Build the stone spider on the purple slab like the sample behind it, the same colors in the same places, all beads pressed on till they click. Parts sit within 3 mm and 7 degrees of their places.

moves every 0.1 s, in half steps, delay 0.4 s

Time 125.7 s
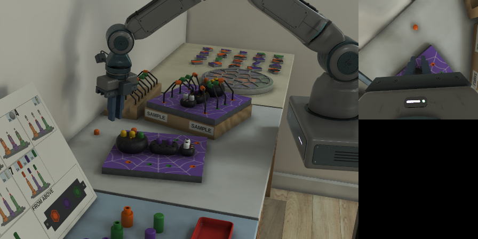C522 R458642595494600506565499576026e537540603

R490528508
R496520502
R500510500
R500506500
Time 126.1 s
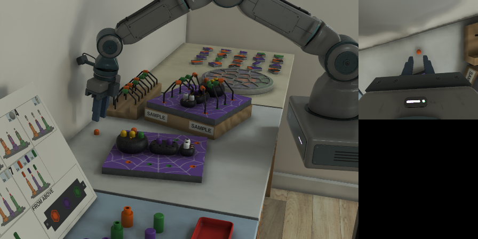C522 R446647606486599506539500592026e532549610

hold
hold
hold
R500510500
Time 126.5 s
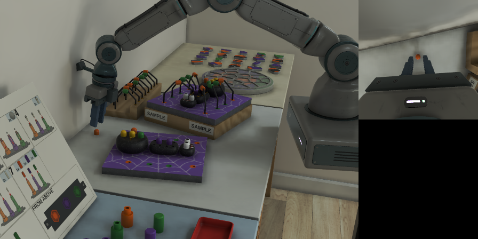C522 R445652607485599506536500593026e531552611

R499520498
R499530498
R499528498
R502520499
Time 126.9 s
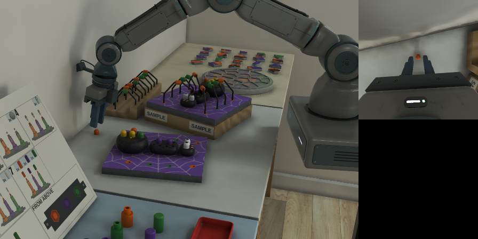C522 R444652607485599506536500593026e531552611

R500512500
hold
R500502500
hold
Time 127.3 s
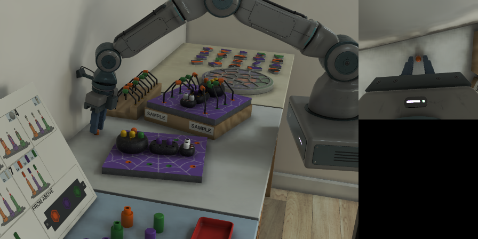C522 R444657607485599506537500593026e529555610

R500500500498500501474
hold
hold
hold
hold
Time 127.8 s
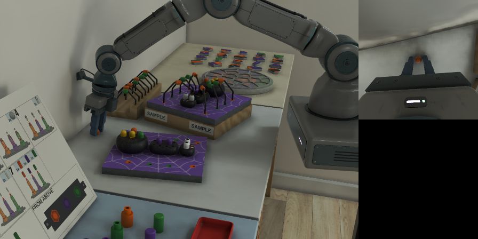C522 R444659607485599506537500593026e529556610

hold
R503480496
R509458491500506500500
R522438470500520500500e522450481
R538436449500534500500
R555440422500550500500
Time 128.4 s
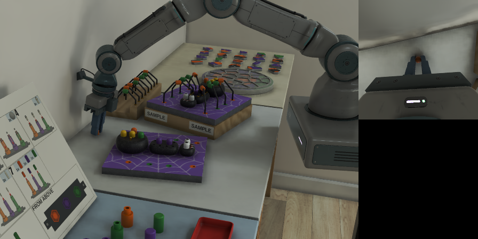C522 R444659607484599506536500593015e529556611

R570446407500560500500
R576452397501566497500
R577456399499568498500
R571462404500564500500
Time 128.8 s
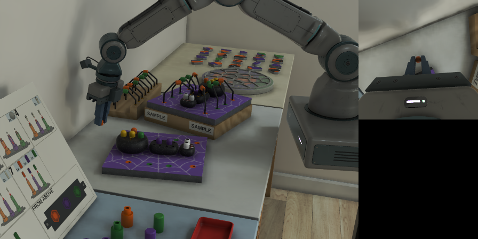C522 R449647600485599508551501586015e533547607

R565472414500558500500
R550496434499544498500
R532518455499530498500
R516528480500516500500
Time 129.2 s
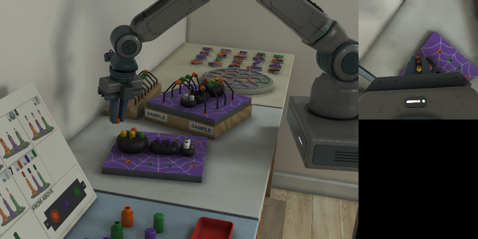C522 R464638580491599514584500555015e542535590

R505524493500506500500
R500516500
R498508501
hold
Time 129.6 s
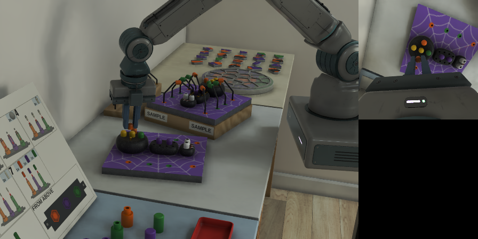C522 R473637568495599516595500530015e548532580

R500500500
hold
hold
R500504500
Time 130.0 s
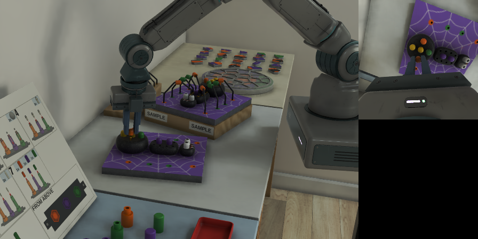C522 R474640568495599516596500529015e547534578

R500508500
R500512500
R500512500
R500514500
R500514500
R502510499
hold
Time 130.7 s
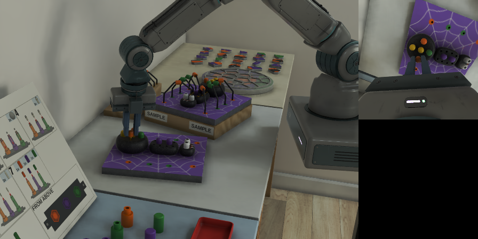C522 R474642568495599516596500529015e547534578

hold
hold
R500500500500500500510
R500500500500500500506
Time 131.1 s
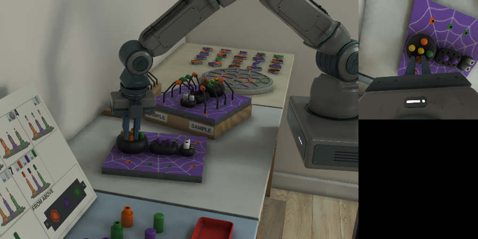C522 R474644568495599517596500529015e546536578

R500500500
hold
R500496500
R500484500
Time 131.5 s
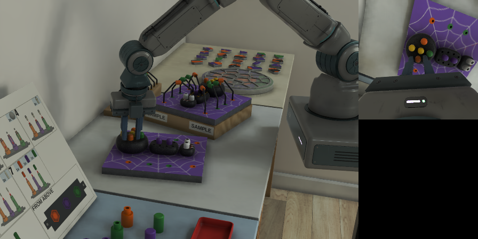C522 R474644568495598517596500529025e546536578

R500470500497500499500
R500476500483500493500
R501492502468500488479
R499502503472500490500
hold
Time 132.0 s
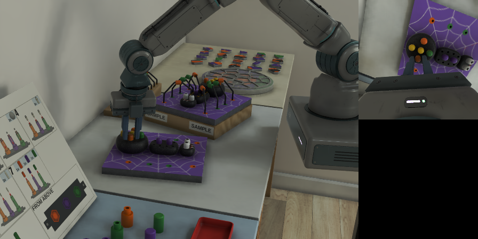C522 R474643568495598517596500529021e546535578

hold
hold
R499512503
R501524502
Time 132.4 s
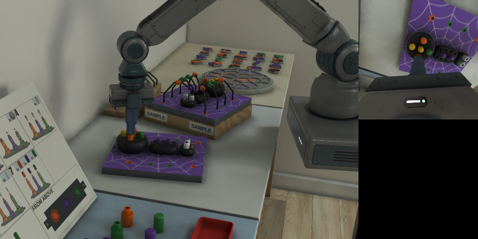C522 R473640568501600502596499529000e545533586

R500532500
R500536500
R500538500
hold
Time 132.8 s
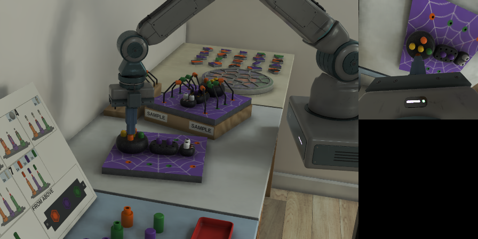C522 R474641568501600500596499529000e544534587

hold
R500516500
R499496503
R498480508499496498500
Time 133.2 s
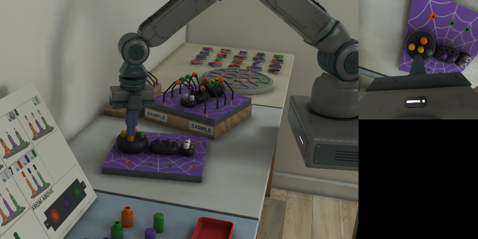C522 R474642567500600500596500529000e544534587

R496466523498492501500
R494464551498482501500
R489474584500470500500
R484480612500460500500e497488574
R482482629500454500524e496492584
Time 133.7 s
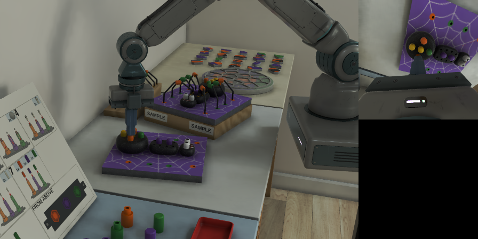C522 R474641568501600500595499530000e544534587

R483482635500450500500e497496586
R483484635500450500500
R482484633502450499500
R481484636502450499500
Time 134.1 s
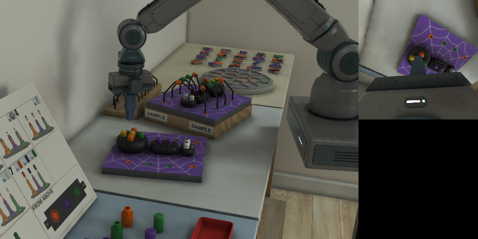C522 R471635582501600500588499547000e545530597

R480484634500450500500
R482482633500450500500
R485486622500454500500
R485492606500460500500
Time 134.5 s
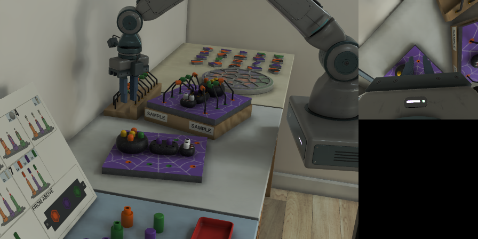C522 R468631609501600500567500574024e545530613

R489506579500470500500
R492518552501480502500
R497524524
R498518508
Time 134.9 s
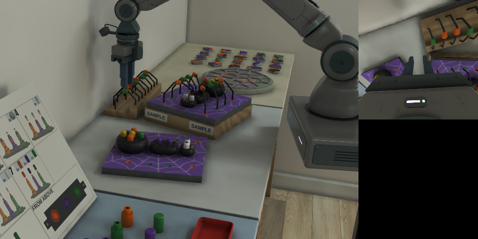C522 R464628635501600499539500592024e544534628

R498514501
R500508500500500500500
R500504500
hold
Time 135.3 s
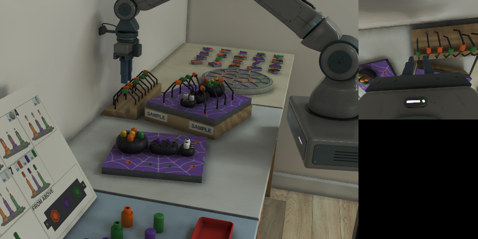C522 R462630647500600499524501597024e543539635

hold
R499512498
R500524496
R501534497
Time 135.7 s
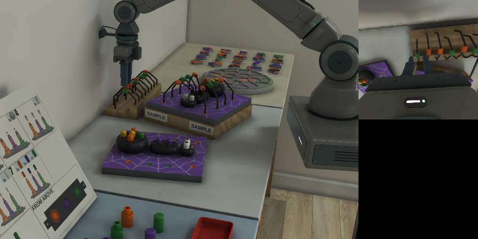C522 R462632647500600499524501597024e542540635

R499532498502500499500
R500524500
R499516498
hold
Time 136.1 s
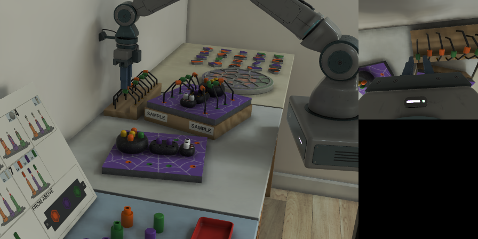C522 R462636647500600499524501597024e541541635

hold
hold
R500500500500500500476
hold
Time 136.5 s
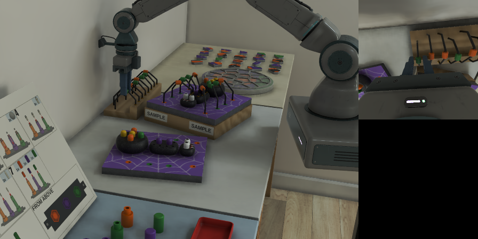C522 R462640647501600500524500597024e540543635

hold
hold
hold
hold
R500492500
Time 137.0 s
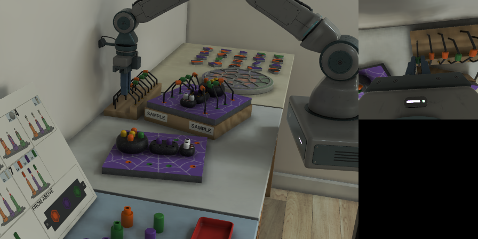C522 R462640647501600500524500597013e540543635

R500482500
R500468500
R503460496500498500500
R507452483500490500500
R515450465500476500500
R528460434500458500500e529456486
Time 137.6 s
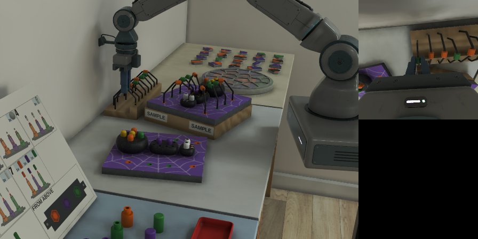C522 R462638647501600500524500597012e540542634

R538476411500444500500
R543488396499434498500
R543490392499430498500
R545492391499430498500
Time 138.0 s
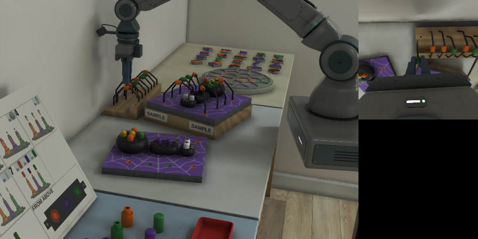C522 R464629642501600500514500599012e543537633

R543492392500432500500
R545492391500432500500
R545492391500430500500
R545492391499430498500
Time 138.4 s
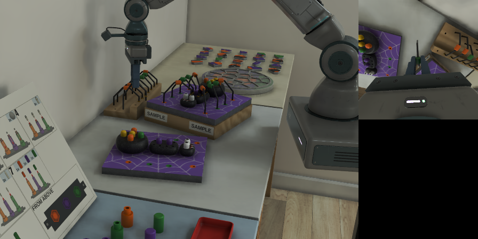C522 R472626622501600500469500595012e549528628

R543492392497432499500
R543492392497432499500
R544492394500432500500e505492479
R546492393500430500500
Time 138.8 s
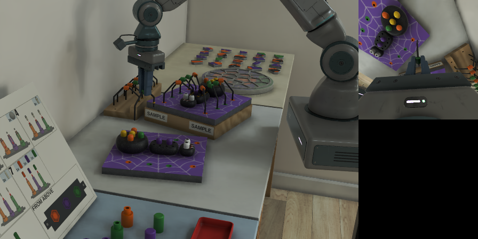C522 R481624600501600501428500570012e554522622

R544496394500432500500
R540510403499438498500
R534528417499448498500
R522546445499466498500
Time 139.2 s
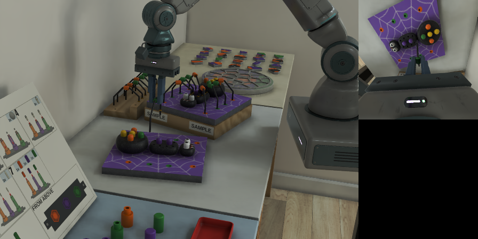C522 R490623579501600500404501529012e556520617

R513550470498482501500
R504540491
R501526497500498500500
R500514500
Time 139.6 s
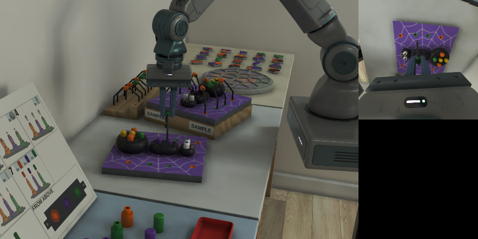C522 R498626561501600500401501488012e554521612

R500508500
R499502503
hold
hold
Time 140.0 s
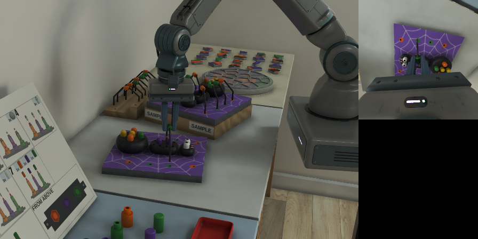C522 R499633558501600500401501483012e550524610

hold
R500504500
R500508500
R500512500
R501512502
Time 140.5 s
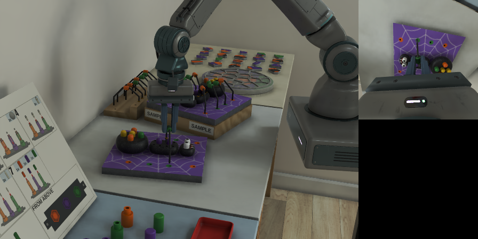C522 R499634558501600500401501484012e549525609

R501512502
R500512500
R499518498
R499520498
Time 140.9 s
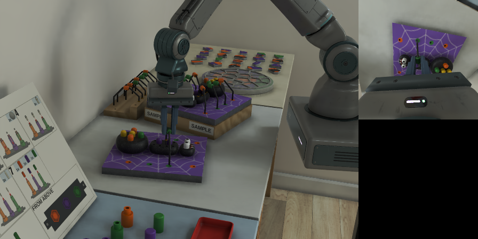C522 R499636558501600500401501484012e549526609

R500516500
hold
R500502500498500501500
hold
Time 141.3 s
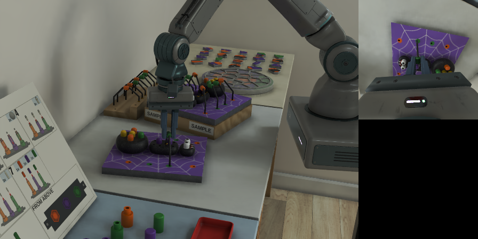C522 R499639558502600500401502484012e547527609

hold
R500502500500500500510
R500502500500500500507
hold
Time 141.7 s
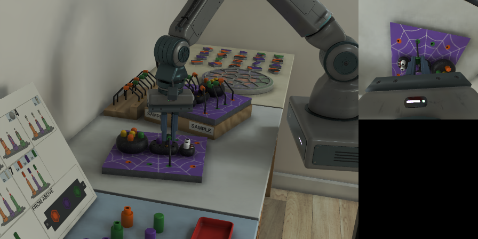C522 R499640558501600500401501483012e547527609

hold
hold
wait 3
R500484500
R499468503500502500500
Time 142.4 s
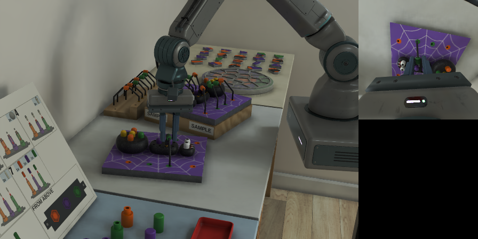C522 R499640558501600500401501483019e547528609

R493452517500510500500
R484452538500522500500
R472462570498540501500
R466480596497556499505
R460492613496564500500
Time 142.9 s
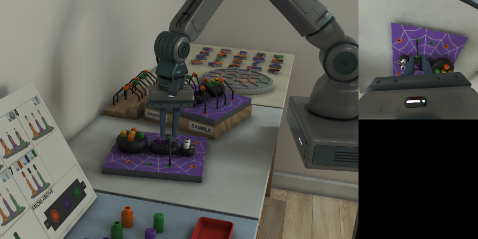C522 R499636559501600500401501484019e548526609

R457496617496566500500
R457494617498568501500e506500545
R457494617498568501500
R457496617498568501500
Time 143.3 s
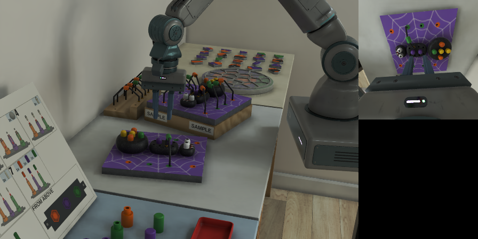C522 R493630573501600499401501514024e553522614

R455496618499568503500
R457496617499568503500
R457496617499568503500
R455496618499568503500
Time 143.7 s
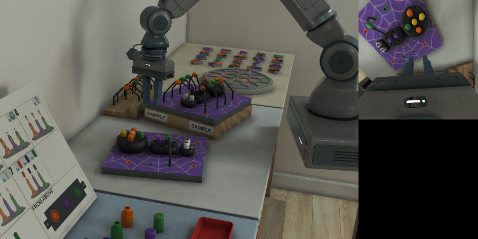C522 R484629597499600497418501557024e554522623

R455494618499566503500
R457494617499566503500
R459494616500566504500
R460498606500562504500
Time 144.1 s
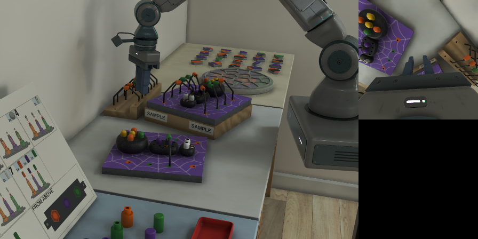C522 R476628620496600497454501589024e554524629

R464502593502554504500
R474512569501540502500
R484522545501526502500
R492526523501514502500
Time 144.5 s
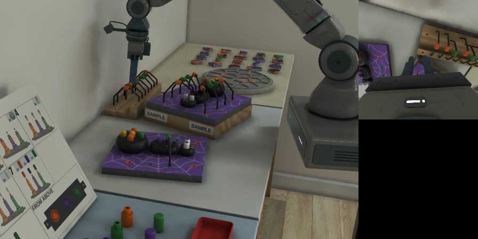C522 R467627643493600499498501600024e550529634

R496520509
R500514500500500500500
R502508499
hold
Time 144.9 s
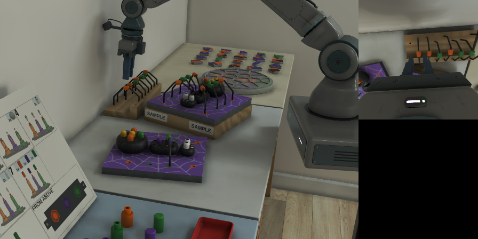C522 R462630656492600501523500597024e546536638

hold
hold
R499512498
R498524496
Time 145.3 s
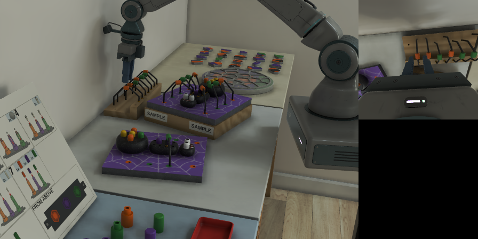C522 R462633656492600502524500597024e545538638

R498534496
R499532498500498500500
R502524499
R500514500
hold
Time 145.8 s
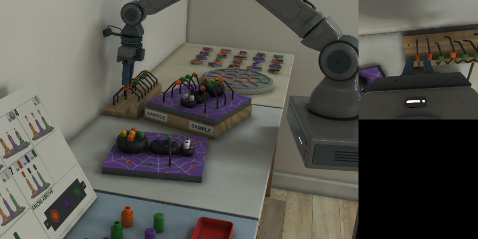C522 R462636656492600502524500597024e544538638

R500502500
R500500500500500500476
hold
hold
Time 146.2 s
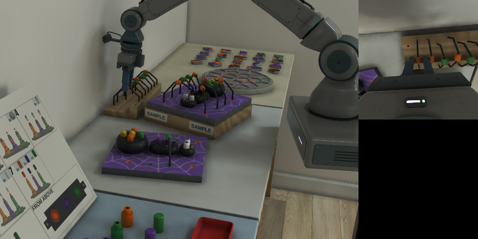C522 R462640655492600501523500597024e543541639

hold
hold
hold
R500492500
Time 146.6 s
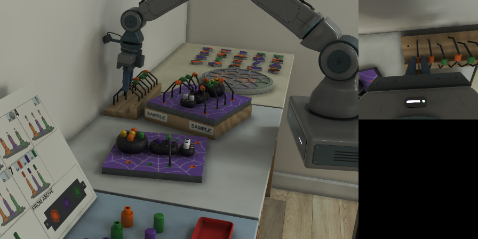C522 R462640656492600501523500597012e543541639

R500482500
R500468500
R501460497500498500500
R506450485500488500500
R516448466500476500500
R526458440500458500500e535456492
R538474420500442500500
